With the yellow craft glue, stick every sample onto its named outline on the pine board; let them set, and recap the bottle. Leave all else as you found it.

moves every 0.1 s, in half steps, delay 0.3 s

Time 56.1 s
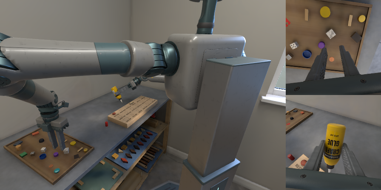C524 R448614516415550482495527596042e590582523 L397634383500600500598500478033e420512322

hold
hold
L502498498
hold
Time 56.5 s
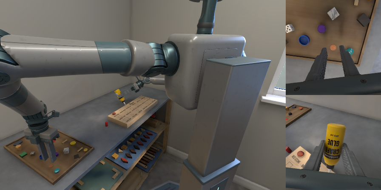C524 R453621518415549482495527596042e595584522 L391640373500600500598500480033e421511321

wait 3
L502514500500500500492
L504528499
L504536501
L504534499
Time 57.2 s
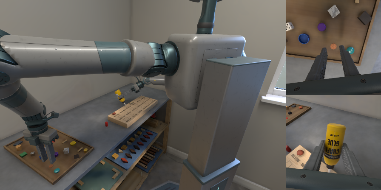C524 R453621518415549482495527596042e596585522 L391640372500600500598500480033e421511321

L502530500
L502526498
L504518497
hold
